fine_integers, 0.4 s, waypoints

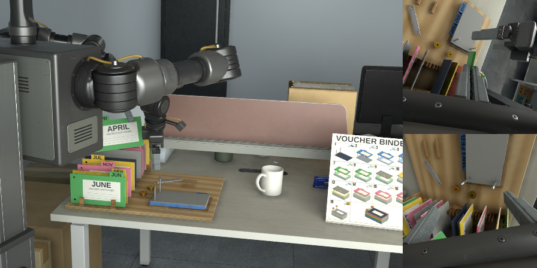R 526 -109 934, 32 15 -93, -80 -49 -35, 110. L 569 21 1035, -11 -56 -82, -82 -42 39, 3. Base. Camera -981 -974 1489, 87 41 -27, 43 -90 3
52633,-10927,93366,-24628,13985,-3061,11000,56939,2133,103490,22433,-12185,2457,295,0,0,0

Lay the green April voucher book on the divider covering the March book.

51803,-6500,97019,-23419,10102,-5005,11000,62758,-3276,101953,21175,-8745,1726,0,-3,0,-5
